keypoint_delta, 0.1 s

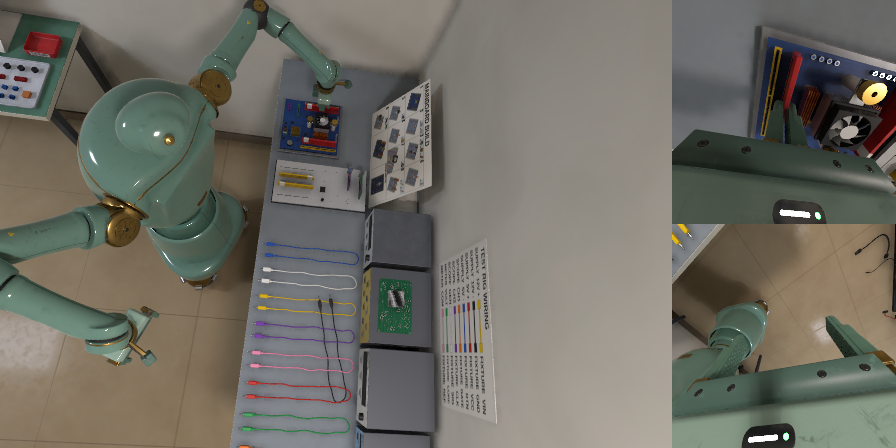R -347 1096 38, 0 100 0, -42 0 -91, 110. L 135 1320 924, 1 100 0, -7 1 -100, 5. Base. Camera 1371, 13 94 31, 99 -14 0

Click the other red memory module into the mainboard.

R502500501499499499499499499 L501508500499501505498501495 B500500500
